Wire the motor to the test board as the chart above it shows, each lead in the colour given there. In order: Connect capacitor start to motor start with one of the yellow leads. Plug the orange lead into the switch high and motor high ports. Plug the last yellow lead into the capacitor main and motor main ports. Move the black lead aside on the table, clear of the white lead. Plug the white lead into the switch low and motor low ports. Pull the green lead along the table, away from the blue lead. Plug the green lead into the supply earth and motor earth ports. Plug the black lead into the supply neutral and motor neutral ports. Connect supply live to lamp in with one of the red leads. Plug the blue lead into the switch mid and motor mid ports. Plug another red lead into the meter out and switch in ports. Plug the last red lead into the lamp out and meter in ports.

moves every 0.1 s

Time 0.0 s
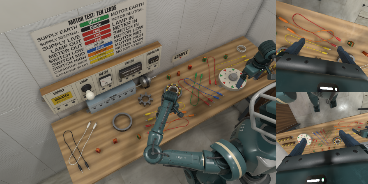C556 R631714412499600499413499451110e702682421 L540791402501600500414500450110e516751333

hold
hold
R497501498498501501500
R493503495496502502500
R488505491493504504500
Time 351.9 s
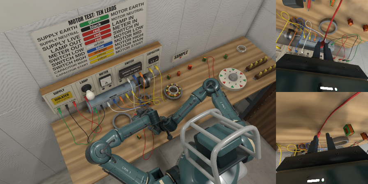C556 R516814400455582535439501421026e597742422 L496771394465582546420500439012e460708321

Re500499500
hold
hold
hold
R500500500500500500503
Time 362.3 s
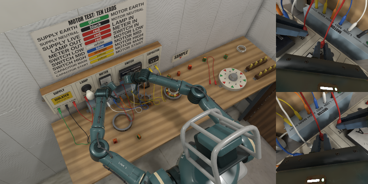C556 R472777457437571530424450459012e576743412 L456777447508571570426551457012e455738333

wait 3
L501501500
hold
hold
R499499500500500500514 L501501500500500500514
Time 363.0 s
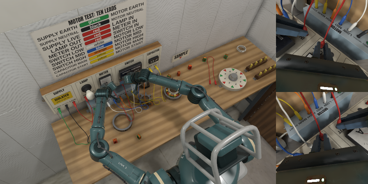C556 R472777457437571530424450459012e576743412 L456777447508571570426551457012e455738333

hold
hold
hold
hold
hold
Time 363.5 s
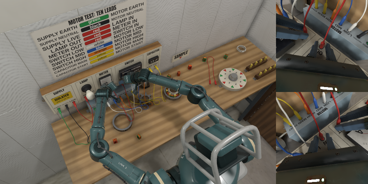C556 R472776457437571530424450459026e576743412 L457777447508571570426551457026e455738333

R504496499 L499497497
R510489495 L499493493
R520479489501500499500 L499487488
R529472482502500498500 L498483483
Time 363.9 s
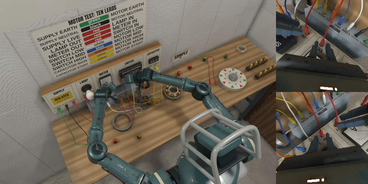C556 R476772454437571531424450458026e582741416 L456775444508571570426551457026e454736330

R534473475503500494500 L498481479
R534480466506500489500e525472506 L500481477499500502500
R534488464508496486500e520471502 L503483476497500504500
R537495468509490484500e523480503 L505487475496500505500
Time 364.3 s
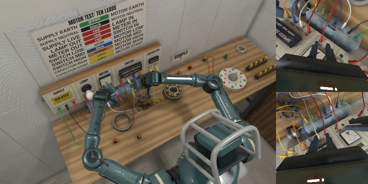C556 R492762440447577536419468451026e595730420 L457766433505573568424547455026e450732322

R539501477508482486500e530492507 L508490475496500507500
R538505488506475490500e539502510 L509493475495500508500
R537508497504471494500 L510495475494500509500
R535510502503469496500 L510495476494500509500
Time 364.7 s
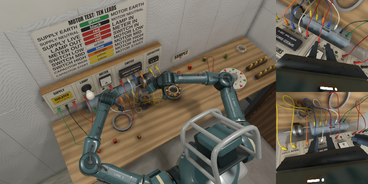C556 R508764436446580524440483422026e610730423 L461763423495578563419534452026e449726315

R534510504503469497500 L510496475495500509500e500488487
R534509505503469497500 L508497473495500508500e500488485
R533509506503469498500 L506498471495500507500e499491483
R532510507502469499500 L505499470496500506500
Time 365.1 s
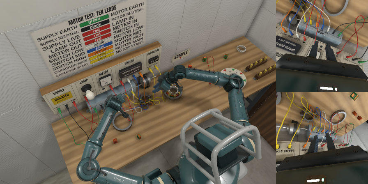C556 R523768438442581502480489403026e626737425 L464761411486581558416521451026e449721308

R532510508502469499500 L503501470496500506500
R533510509502469500500 L501501470497501506500
R533510509502469500500 L500501471497501505500
R533510510502469500500 L499501471498500504500
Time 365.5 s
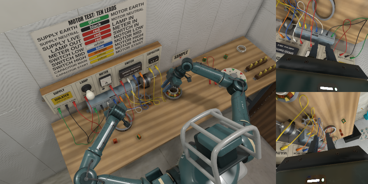C556 R537772442446582479525492404026e633745425 L465762398480582554414512451026e448722299

R534509510502469501500e504506499 L498502470498500503500
R534510510502469501500e501504500 L497503470498500503500
R534510510502469501500e497503501 L498503471498500503500
R534510510502469501500 L498503471498500503500
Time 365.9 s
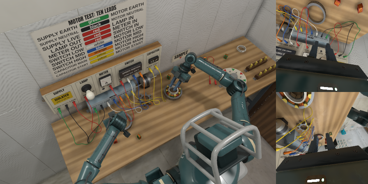C556 R552777447459582459565495424026e634747425 L464763385476582553413506450026e446725289

R535510511502469501500 L497502470498501503500
R536510511502470501500 L497503470498501503500
R536510512501470501500 L498503474498500503500
R536510512501469501500 L498502480498500503500
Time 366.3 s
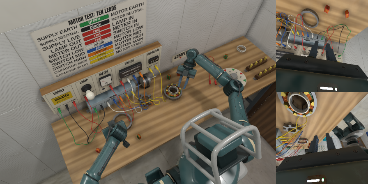C556 R567781451478582447592499460026e630748425 L463764373473582551413501451026e446730278

R531509511501472501500e489488501 L499501488e501504493
R524507509501479501500e492483501 Le501499495
R516503506500487501500e495487500 L500500499
R507502503500494500500e496495500
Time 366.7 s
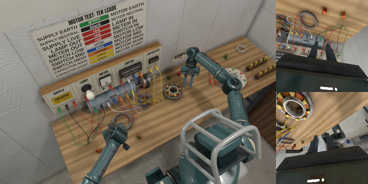C556 R576784454491582443599501485026e626744426 L463764371472582550413500451026e447730276

Re498497500
hold
L500500500
B500499500
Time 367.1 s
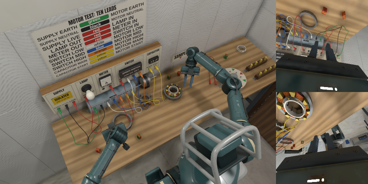C556 R576784455492582443599500487026e626743426 L463764371472582550413500451026e447730276

B501496500
B502491500
B503486500
B504481500
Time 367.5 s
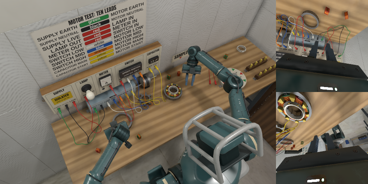C556 R580784458492582443599500487026e628743428 L466764374472582550413500451026e449730278

B505476500
B506473501
B507470501
B507467500
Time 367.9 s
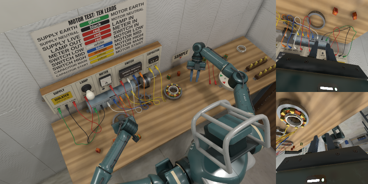C556 R589784466492582443599500487026e637743436 L475764382472582550413500451026e458730285

B507465500
B508464500
B509463501
B509462501
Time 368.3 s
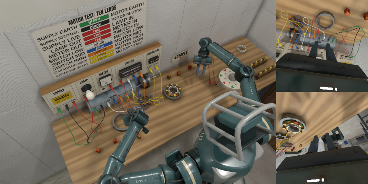C556 R601784477492582443599500487026e649743446 L487764393472582550413500451026e470730296

B508463500
B507464500
B507466500
B507468500
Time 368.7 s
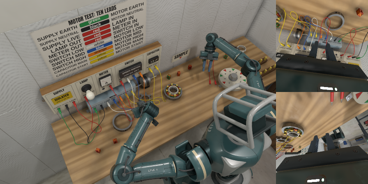C556 R612784487492582443599500487026e660743457 L499764403472582550413500451026e482730306

B507471500
B506474501
B505478501
B504483500
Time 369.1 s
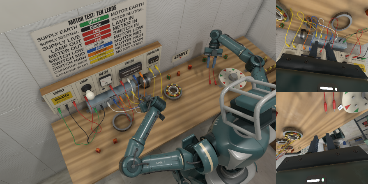C556 R620784495492582443599500487026e669743465 L507764410472582550413500451026e491730314

B503488500
B502492500
hold
hold
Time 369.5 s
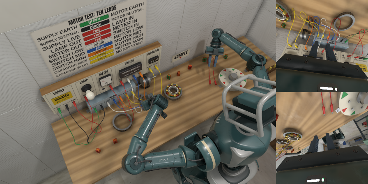C556 R622784497492582443599500487026e672743468 L509764412472582550413500451026e493730317

hold
hold
hold
R504509499500502500500
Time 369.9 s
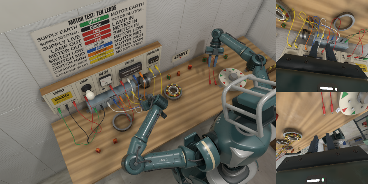C556 R622784496492582443599500487026e672743468 L509764412472582550413500451026e493730317

R508520498500504500500 L501500501
R513533498500506500500 L502500502
R514541498500506500500 L502499503
R511546498500502500500 L501499503
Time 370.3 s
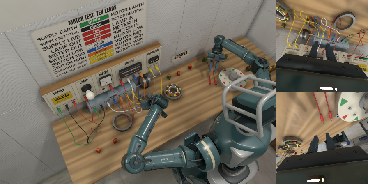C556 R628799495488582444598500479026e679749467 L509764413472582550413500451026e493730318

R506546499500497500500e498518500 L501500502
R502538500500495500500e491514501 L501500502
R501528500500495500500e492509500
R501515500
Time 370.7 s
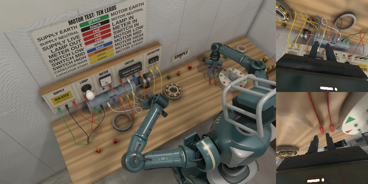C556 R629814495492582443599500486026e677755467 L510764413472582550413500451026e493729319

hold
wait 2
R500500500
R500502500
R501505499
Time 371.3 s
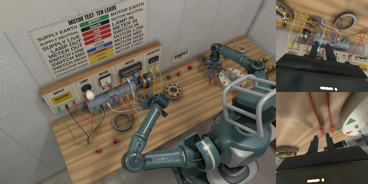C556 R629814495492582443599500486026e677756467 L510764413472582550413500451026e493729319

R501506499
R501505499
R500505499500500501500
R500505499
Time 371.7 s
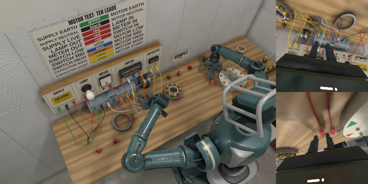C556 R629817495492582443599500486026e677757467 L510764413472582550413500451026e493729319

R500505498
R500505498
R500505497
R500504496
